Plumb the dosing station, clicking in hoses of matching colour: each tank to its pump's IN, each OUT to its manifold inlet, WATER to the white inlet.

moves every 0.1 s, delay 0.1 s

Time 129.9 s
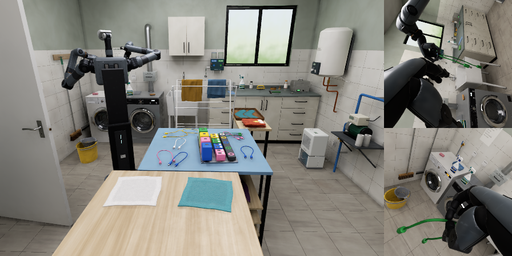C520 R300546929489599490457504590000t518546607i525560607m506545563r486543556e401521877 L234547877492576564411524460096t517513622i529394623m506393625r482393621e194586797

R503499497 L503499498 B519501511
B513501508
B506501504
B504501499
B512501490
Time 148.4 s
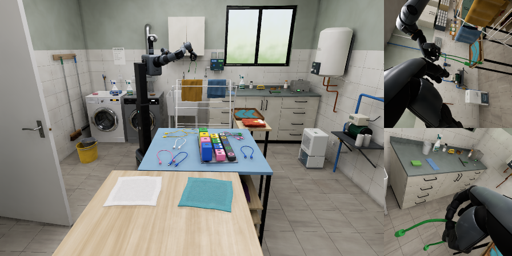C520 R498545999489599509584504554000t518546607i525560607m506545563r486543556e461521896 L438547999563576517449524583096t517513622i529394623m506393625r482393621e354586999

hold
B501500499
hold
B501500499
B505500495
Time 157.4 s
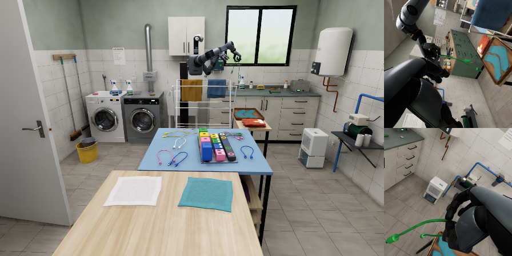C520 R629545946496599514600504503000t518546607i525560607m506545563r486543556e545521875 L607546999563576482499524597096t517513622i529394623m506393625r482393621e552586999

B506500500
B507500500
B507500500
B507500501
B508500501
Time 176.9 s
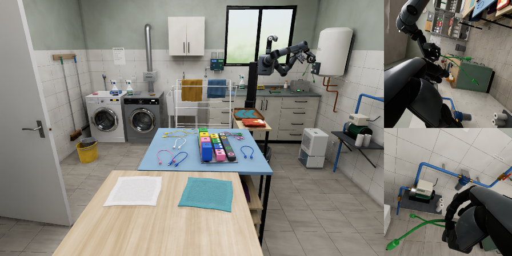C520 R820546890502599514591504459000t518546608i525560608m506545563r486543556e712521865 L836547972548576456542524588096t517513622i529394623m506393625r482393621e816586999

B507500490
B508500489
B508499488
B509499487
B510499487
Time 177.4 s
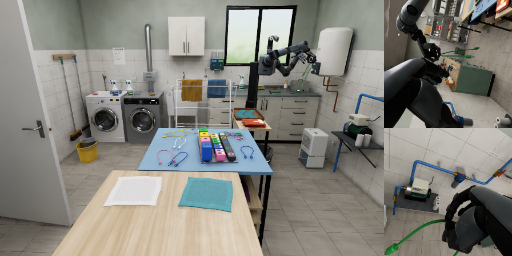C520 R818545885503599514589504455000t518546608i525560608m506545563r486543556e710521863 L838547966546576454546524586096t517513622i529394623m506393625r482393621e822586999

B510499488
B510499487
B510499486
B511499486
B511499486
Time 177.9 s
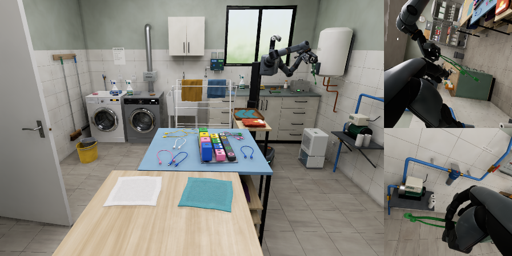C520 R818545877503599514587504450000t518546608i525560608m506545563r486543556e708521862 L842547957544576452550524583096t517513622i529394623m506393625r482393621e830586999

B511499486
B510499487
B510499487
B509499488
B509499488
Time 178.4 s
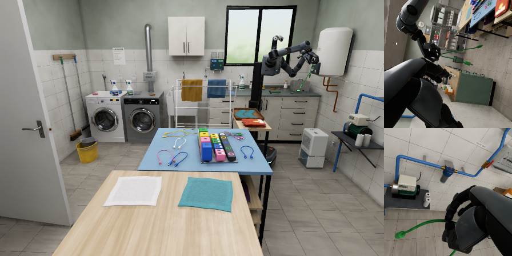C520 R817546869504599514584504446000t518546608i525560608m506545563r486543556e706521860 L845547948541576449554524580096t517513622i529394623m506393625r482393621e838586999

B509500489
B508500489
B507500490
B506500490
B505500492
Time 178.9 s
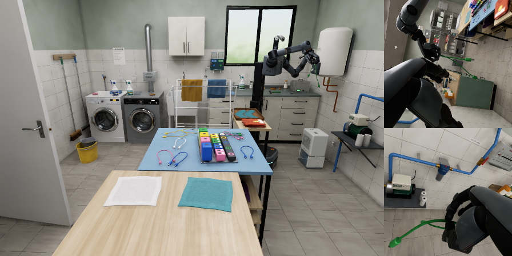C520 R816545864504599514582504443000t518546608i525560608m506545563r486543556e705521858 L847547941539576448557524578096t517513622i529394623m506393625r482393621e844586999

B504500493
B504500494
B503500496
B502500498
hold
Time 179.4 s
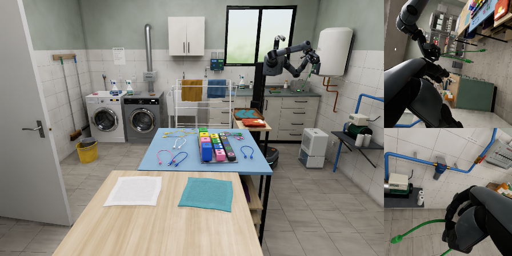C520 R814545861505599514580504441000t518546608i525560608m506545563r486543556e704521858 L848547938538576447559524577096t517513622i529394623m506393625r482393621e847586999

hold
B500500499
B501500498
hold
B501500497
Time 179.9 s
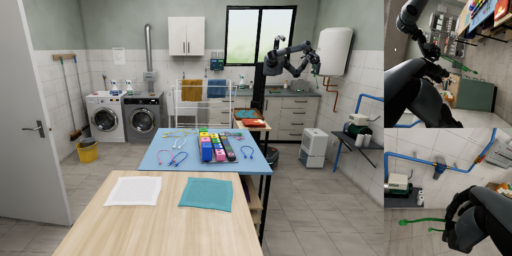C520 R814545860505599514580504440000t518546608i525560608m506545563r486543556e704521858 L848547937538576447560524577096t517513622i529394623m506393625r482393621e847586999

B502500497
B503500496
B503500496
B503500496
B503500496
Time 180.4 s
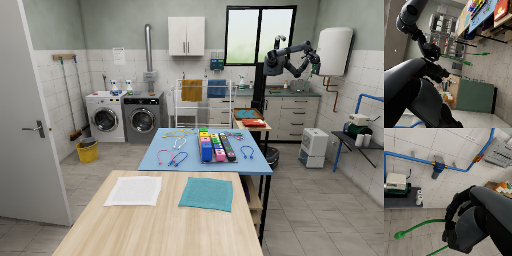C520 R814545858505599514579504439000t518546608i525560608m506545563r486543556e703521857 L848547935537576446560524576096t517513622i529394623m506393625r482393621e849586999

B503500495
B504500494
B504500494
B504500494
B505500494
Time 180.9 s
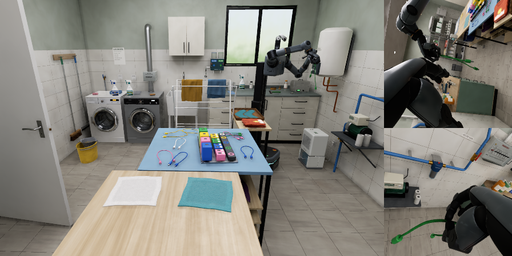C520 R813545856505599514578504438000t518546608i525560608m506545563r486543556e702521857 L849547931536576446562524575096t517513622i529394623m506393625r482393621e851586999

B505500494
R500500500 B505500494
B505500493
B505500493
B505500493
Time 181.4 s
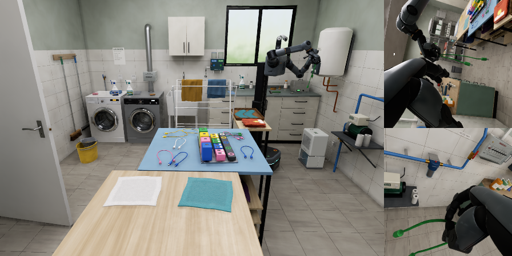C520 R812545852506599513577504436000t518546608i525560608m506545563r486543556e701521856 L850547927534576445564524573096t517513622i529394623m506393625r482393621e854586999

B505500493
B506500492
B506500492
B505500492
B505500493
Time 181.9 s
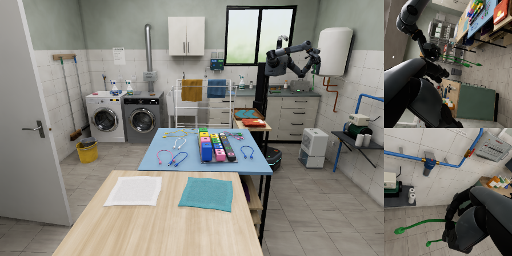C520 R810545848506599513575504434000t518546608i525560608m506545563r486543556e700521856 L850547922533576444566524571096t517513622i529394623m506393625r482393621e857586999

B505500493
B505500493
B505500493
B506500493
B505500493
